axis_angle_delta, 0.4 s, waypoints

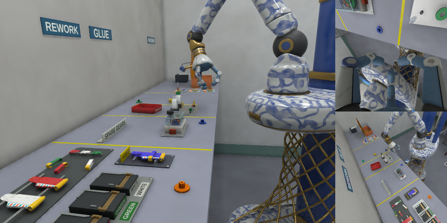R 279 -210 129, -1 51 -86, -83 -48 -28, 34, tips 0 -25 133, 21 12 132, -21 12 132. Base. Camera 746 699 282, -28 -93 -25, -95 30 -4

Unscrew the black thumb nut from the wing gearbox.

position: 11.4 3.2 1.1; rotation: -0.72 0.45 -0.53 26.7; gripper: 3.4; thumb: 0.0 0.1 0.0; index: 0.0 0.0 0.0; middle: 0.0 0.0 0.0
